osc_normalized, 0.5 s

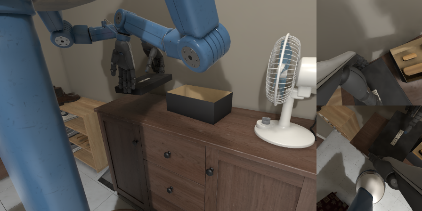R 273 173 256, -75 15 -65, 66 21 -72, 43, tips 79 147 105, 38 204 137, 7 219 145, -25 206 139, -57 175 120. L 653 180 211, -35 -12 -93, -93 -5 35, 136, tips 21 16 175, 30 -147 177, 6 -148 178, -18 -149 173, -40 -147 146. Camera -242 -543 437, 72 58 -37, 60 -80 -8

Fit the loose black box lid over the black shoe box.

[0.118, -0.674, 0.045, -0.006, -0.005, 0.373, 0.34, 0.000, 0.000, 0.000, 0.000, 0.000, 0.000, -0.005, -0.007, 0.002, 0.000, 0.000, 0.000, 0.000, 0.000, 0.000, 0.043, -0.152, 0.021, -0.025, 0.005, 0.379, -0.84, 0.000, 0.000, 0.000, -0.005, 0.050, 0.016, 0.000, 0.000, 0.000, 0.000, -0.010, 0.001, 0.000, 0.000, 0.000]
